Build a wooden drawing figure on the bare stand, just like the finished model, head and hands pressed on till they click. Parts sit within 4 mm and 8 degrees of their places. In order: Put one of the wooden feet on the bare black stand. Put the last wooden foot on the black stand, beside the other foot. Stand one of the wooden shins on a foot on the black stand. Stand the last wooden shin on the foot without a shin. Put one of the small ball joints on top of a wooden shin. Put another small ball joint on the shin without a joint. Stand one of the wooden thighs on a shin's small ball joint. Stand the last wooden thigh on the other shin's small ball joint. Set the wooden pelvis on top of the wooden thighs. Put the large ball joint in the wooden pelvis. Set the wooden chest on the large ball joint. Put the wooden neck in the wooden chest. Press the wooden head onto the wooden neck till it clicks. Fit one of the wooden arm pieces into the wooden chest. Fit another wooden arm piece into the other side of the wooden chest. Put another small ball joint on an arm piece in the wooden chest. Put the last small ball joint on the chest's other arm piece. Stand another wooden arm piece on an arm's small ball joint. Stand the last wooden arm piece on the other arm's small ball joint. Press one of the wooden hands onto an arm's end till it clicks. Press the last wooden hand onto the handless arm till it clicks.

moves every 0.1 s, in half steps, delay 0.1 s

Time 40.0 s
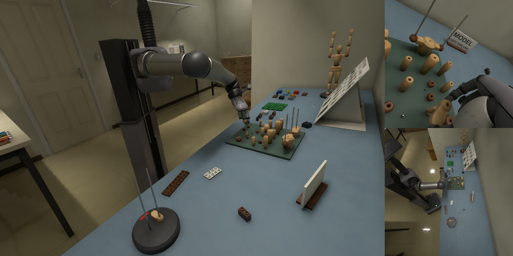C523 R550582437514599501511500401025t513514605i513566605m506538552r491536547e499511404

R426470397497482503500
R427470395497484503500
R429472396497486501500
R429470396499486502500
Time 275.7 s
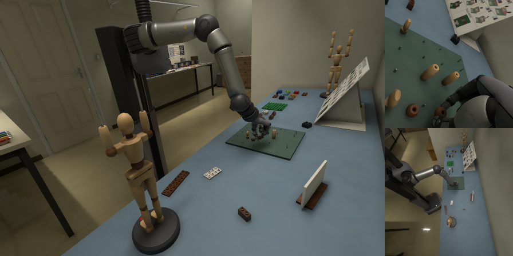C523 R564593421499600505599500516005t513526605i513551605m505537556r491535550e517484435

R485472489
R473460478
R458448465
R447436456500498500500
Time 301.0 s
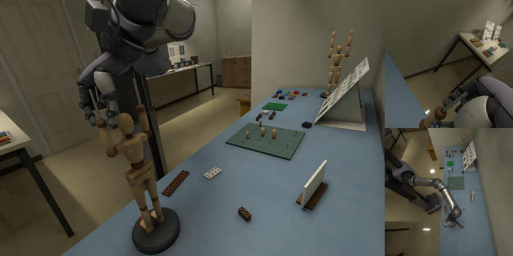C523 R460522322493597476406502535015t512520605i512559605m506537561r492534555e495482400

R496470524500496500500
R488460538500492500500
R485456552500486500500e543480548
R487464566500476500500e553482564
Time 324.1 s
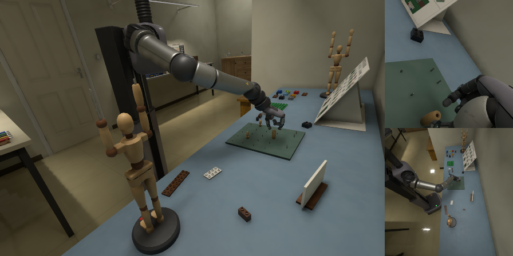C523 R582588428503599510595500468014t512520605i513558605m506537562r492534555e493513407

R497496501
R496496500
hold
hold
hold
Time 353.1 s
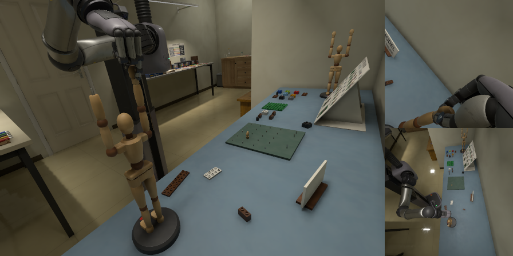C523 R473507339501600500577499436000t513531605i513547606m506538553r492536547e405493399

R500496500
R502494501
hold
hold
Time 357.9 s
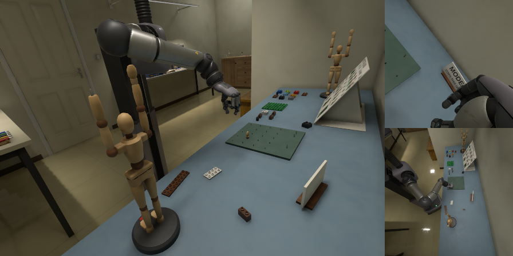C523 R534560409499600500577500436010t512523604i513555605m506536562r492534555e459487384

R565576582
R564578581
R562580580e612546558
R557578576e593550559
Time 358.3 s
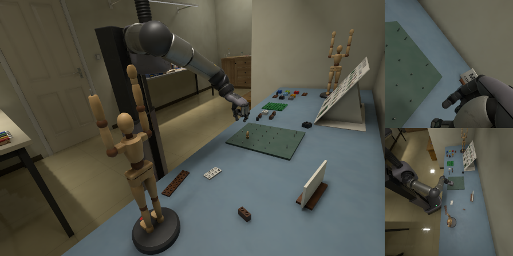C523 R547577426500600500576500435010t512523604i513555605m506536562r492534555e482492392

R550572567
R539562551
R528550538
R515534521500500500500
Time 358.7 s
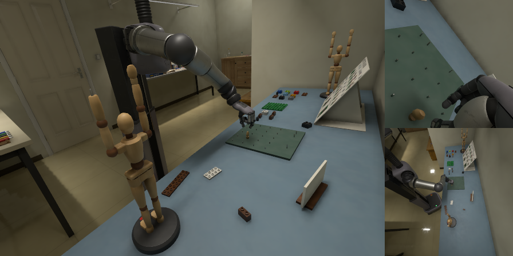C523 R554587434500600500576500435010t512523604i513555605m506536562r492534555e494500402

R506522511
hold
hold
hold
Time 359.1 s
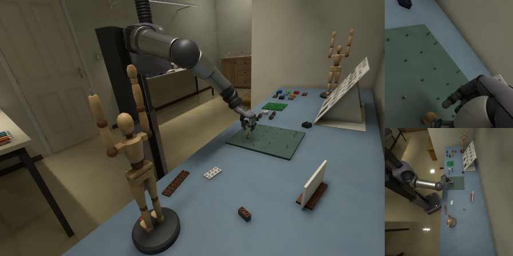C523 R555590435500600500576500435010t512523604i513555605m506536562r492534555e496502403

hold
hold
R497498501
hold
R497498501
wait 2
R497502501
R497508501500502500500
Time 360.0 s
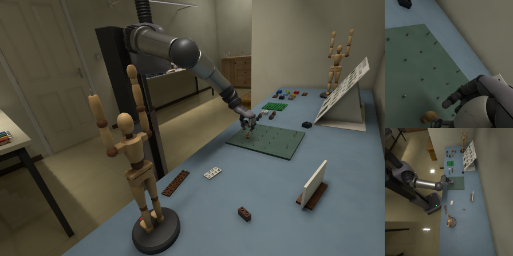C523 R555590435500600500576500435010t512523604i513555605m506536562r492534555e495502403

R496518500
R497524503500502500500
R497528503
R497526501
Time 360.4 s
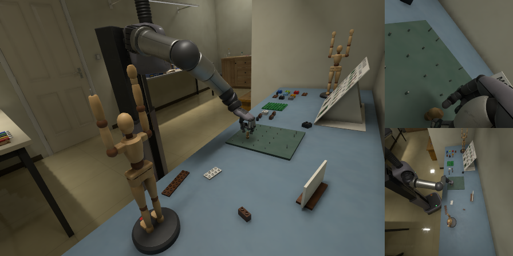C523 R554594435500600500575500434010t512523604i513555605m506536562r492534555e496504405

R497520501
R499514502
hold
hold
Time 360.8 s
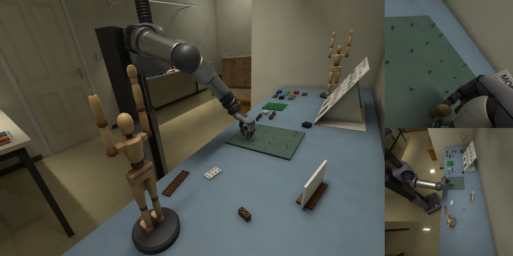C523 R554597435500600500575500434010t512523604i513555605m506536562r492534555e496506406

hold
Rt500503500i500497500
Rt500504500i500496500
Ri500496500
Rt500504500i500495500
Rt500503500i500495500
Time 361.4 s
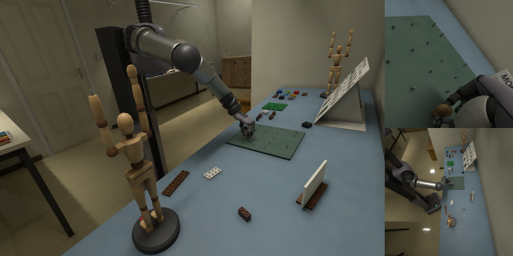C523 R554597435500600500575500434004t512527604i513552605m506536562r492534555e496506406

Rt500503500i500495500
Rt500504500i500498500
Rt501500500
Rt501503499i501494498m500500499r500500499
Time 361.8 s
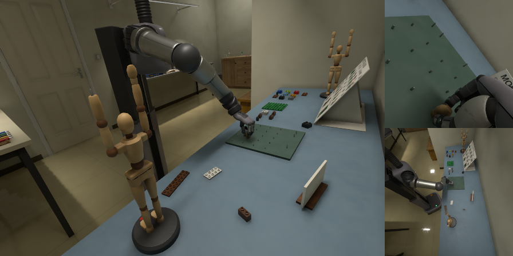C523 R554597435500600500575500434001t512529605i513549606m506536562r492534555e496506406

Rm500500498r500500498
Rt500504499i501493498
R499496502i501494499m500500498r500500498
R499490502i501495499m500500498r500500498
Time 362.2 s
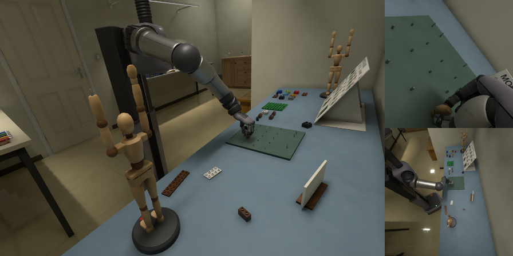C523 R554597435500600500575500434000t513529604i513548606m506536560r492534554e496506406

R499480502t500505499
R499472502m500501498r500501498
R498472504
R499478502
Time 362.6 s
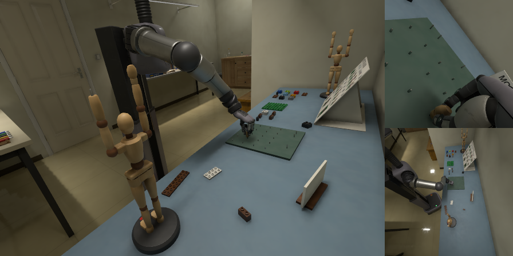C523 R554594435500600500575500434000t512529605i514548606m506537558r492534551e496504404

R499486502
hold
hold
hold
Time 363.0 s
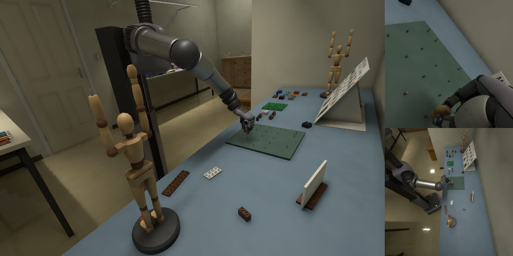C523 R554592435500600500575500434001t512529605i514548606m506537557r492535551e496503404

R498492499
R495484496e488498488
R486470487e479488478
R476456475500502500500
R465438459
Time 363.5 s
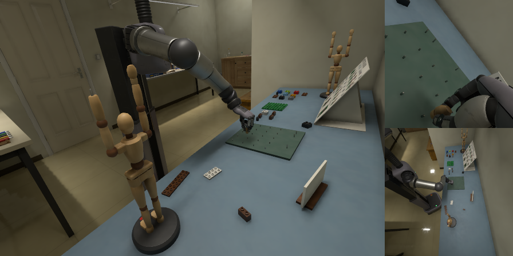C523 R552588433500600500575500434001t512529605i514548606m506537557r492535551e492500400

R455426446
R447418436500502500500
R441414429
R440412427
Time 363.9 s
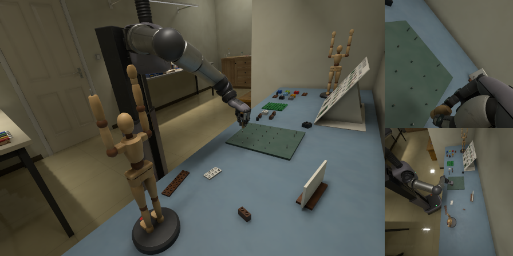C523 R544575423500600500575500433001t512529605i514548606m506537557r492535551e478491390

R438412426500502500500
R440410427t501504498
R441410429
R443408428
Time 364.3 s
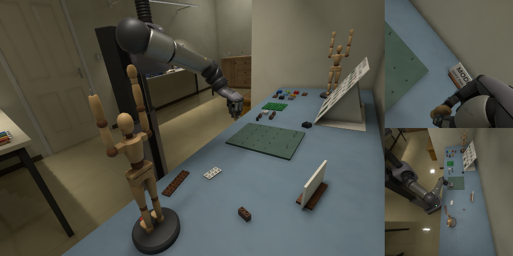C523 R533559409501600501574500433001t512529604i514548606m506537557r492535551e454486383

R443408428
R445408429499502502500
R445408429
R445406429
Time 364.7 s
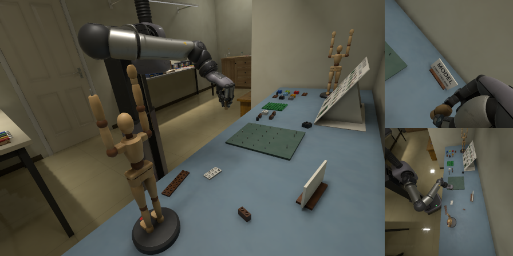C523 R523542395501600501574500432001t513529604i514547606m506537557r492535551e432489385

R444406427
R444408427e433514526
R444410427e449512524
R440414427
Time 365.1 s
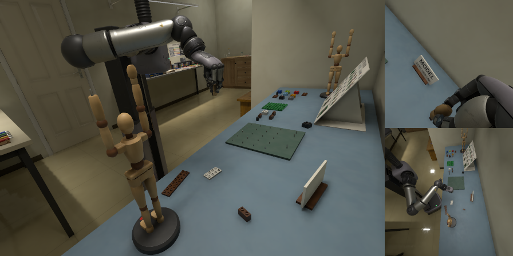C523 R513525382501600501574500432001t513529604i514547606m506537557r492535551e419492390

R437416423
R433424422
R429428420502502501500
R428432420
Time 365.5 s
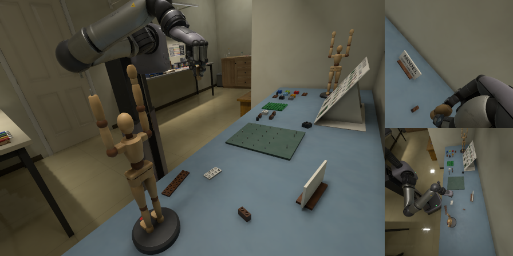C523 R501510367501600501574500433001t513529604i514547606m506537557r492535551e414495393

R427432421t502504499
R425434421499502502500
R426438419
R424450418
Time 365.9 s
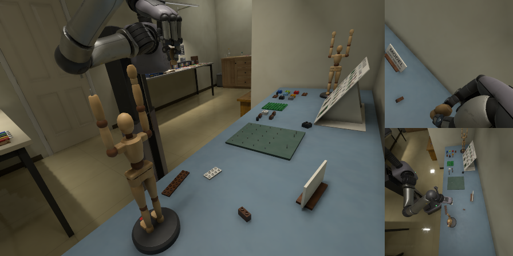C523 R486497350501600502573501432001t514529604i514547606m506537557r492535551e413495394

R424464418
R420484416500502500500
R421500415
R425518421
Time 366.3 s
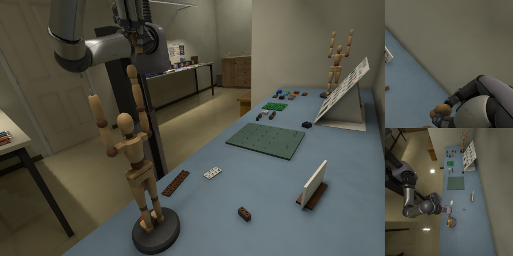C523 R473493337501600502573501431001t514529604i514547606m506537557r492535551e414494393

R433530428
R445534444
R459530459t499505499
R478522475
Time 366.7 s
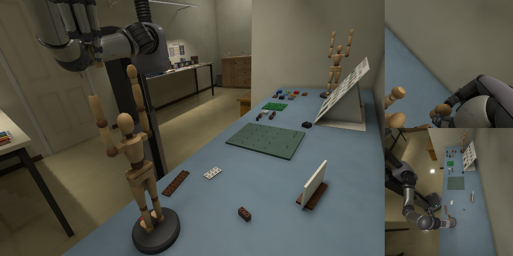C523 R462498324501600502573501431001t514529604i514547606m506537557r492535551e414493393

R489514489499500502500
hold
hold
hold
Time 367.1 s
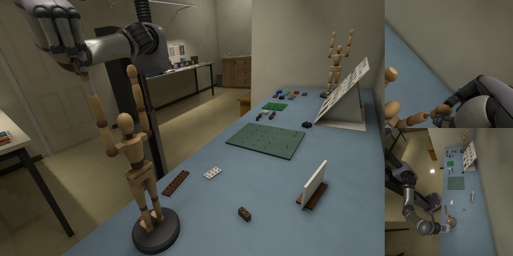C523 R459500321501600502573501431001t513529604i514547606m506537557r492535551e413494393

hold
hold
R506500502
Rt501504499
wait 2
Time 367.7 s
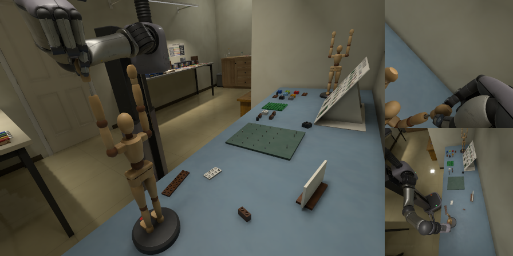C523 R460501321500600502573501431001t513529604i514547606m506537557r492535551e413494393

hold
R501500503497498497500
R501506503495496496500
R501512503494496493500
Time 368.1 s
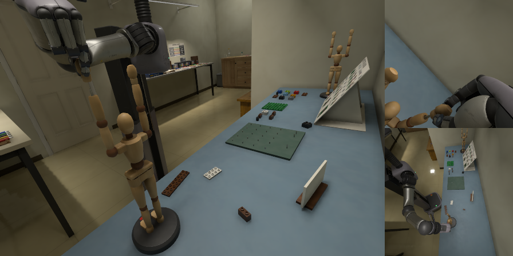C523 R460501321502600501573499432001t513529604i514547606m506537557r492535551e413494394

R501514503496496494500
R501514503
R504512502
R504508502498500499500
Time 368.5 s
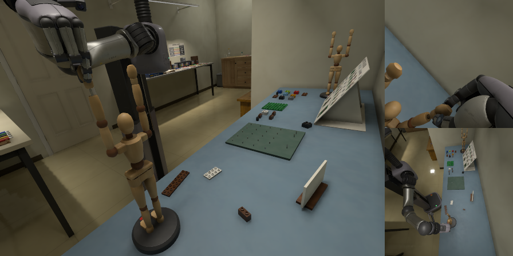C523 R460504321505600499574496433001t513529604i514547606m506537557r492535551e411496395

R501506503
hold
R501500503
hold
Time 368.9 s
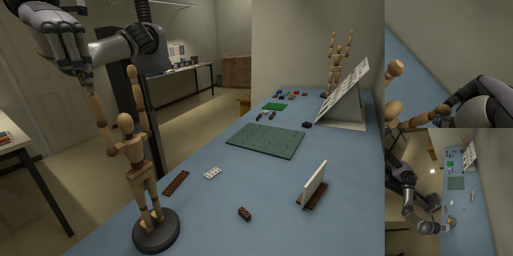C523 R459505321505600498574495433001t513529604i514547606m506537557r492535551e411497396

hold
hold
R501500503t501508498i501491497
R501504503t502511497i502488496m500500498r500501498
R500508504i502488495
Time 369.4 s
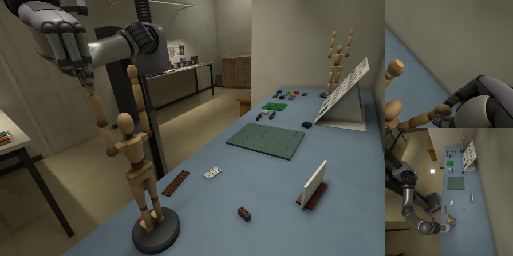C523 R460505321505600498574495433000t513529604i513547606m506537557r492535551e411497396

R500510504t501512496i502488495m500500498
R501510503m500500498r500501498
R501510503t501511497m500500498e502510501
R503512503
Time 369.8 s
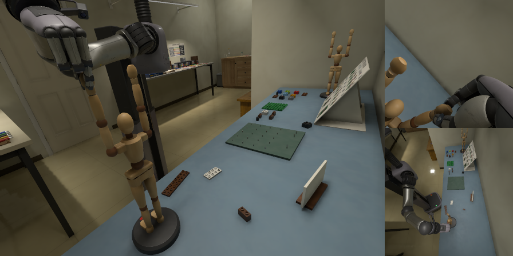C523 R459506321505600498574495433000t513530604i514546605m506537555r492536548e410498396

R504512502
hold
R502510501
hold
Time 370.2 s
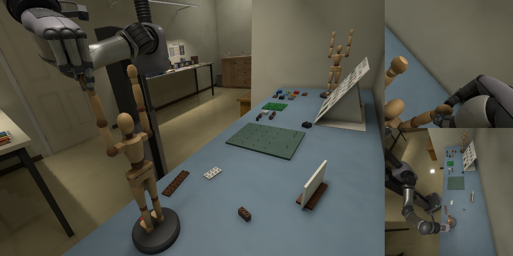C523 R459506321506600498574494433000t512530604i514546605m506537554r492536547e411498396

hold
R502508501
R502504501
R504500502
R503496503
R503494503
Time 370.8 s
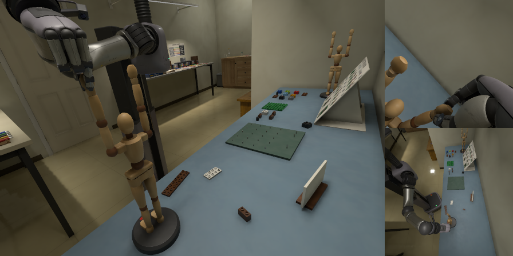C523 R459506321505600498574495433000t513530605i514546605m506537554r492536547e411498396

R503494503
hold
R501494503
hold
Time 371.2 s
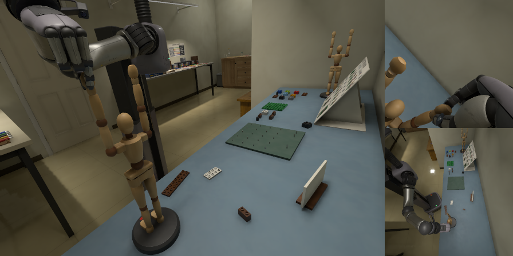C523 R459506321505600498574495433000t513530605i514546605m506537554r492536547e411498396

hold
hold
R502502501
R504504502
R501504503
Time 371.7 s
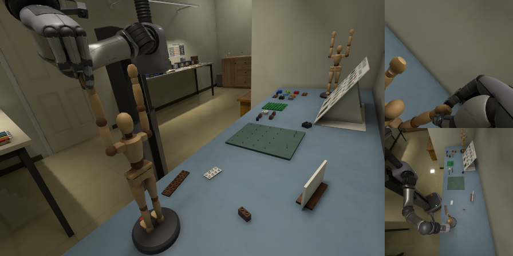C523 R459506321505600498574495433000t513530605i514546605m506537554r492536547e411498396

Rt501509497i501492497m500500499
R501502503t500503499i500497499
Rt500499500i500501500m500500501
Rt500498500i500502500m500500501
Rt501496500i500503500
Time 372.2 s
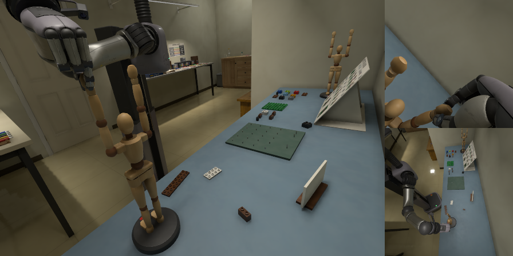C523 R459506321505600498574495433002t512528605i513548605m506537554r492536547e411498396

Rt500495500i499504500
Rt500494500i499507500m500499503r500499503
Rt500496500i499507500m500498504r500498505
Rt500499500i500504500r500498506
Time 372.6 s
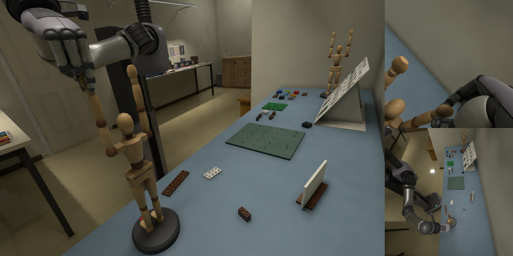C523 R459507321505600498574495433010t513523605i513554605m506536556r492535550e410498396

Rt500501500i500501500m499500505r500499505
hold
R500494500r500500502
R497490497m500500502
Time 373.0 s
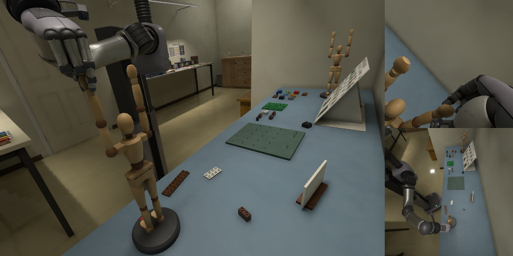C523 R459507321505600498574495433010t513523605i513556605m505536561r492534555e411498396

R490482492m500501502
R483474489
R473464493
R464458502t500498500i500501500
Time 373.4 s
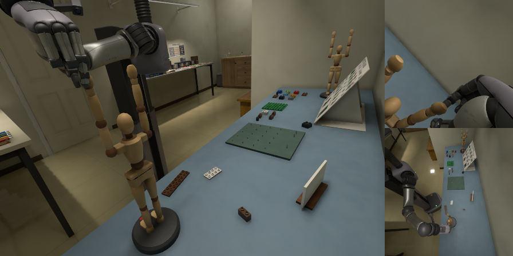C523 R457503319505600498574495433010t513523605i513556605m505537563r492534555e412496395

R453458519
R444462535t500496500i500504500
R434468553e468514525
R428474563t500497500i500503500e463520532
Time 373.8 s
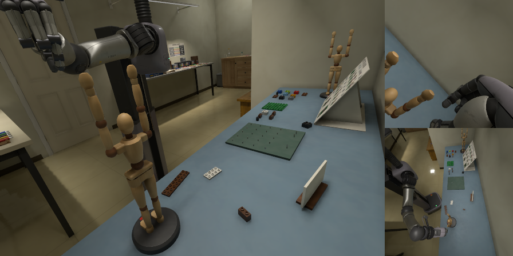C523 R448496323505600498574495433014t512521605i513558605m505537563r492534555e408496397

R426480568t500495500i500505500e460524538
R426484568t500497500i500503500e462522538
R435488562t500495500i499505500
R446490551502500501500t500497500
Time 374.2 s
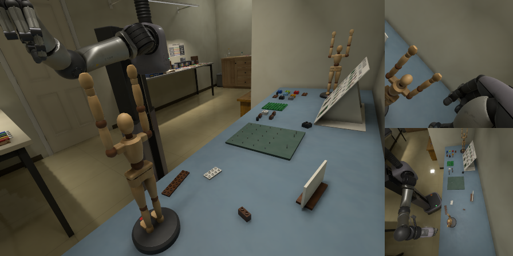C523 R434493335505600498574495433020t512517605i513562605m505537563r492534555e401500404

R463492536t500497500i500503500
R477494525
R490496513
hold
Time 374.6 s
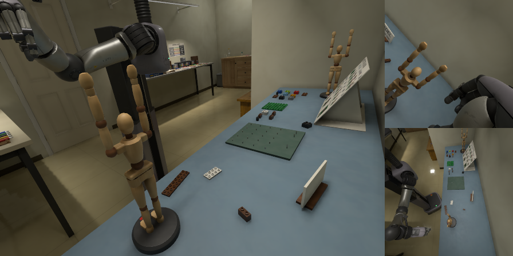C523 R427492341505600498574495433025t512514605i513565605m505537563r492534555e398501407

R503498503
hold
hold
hold
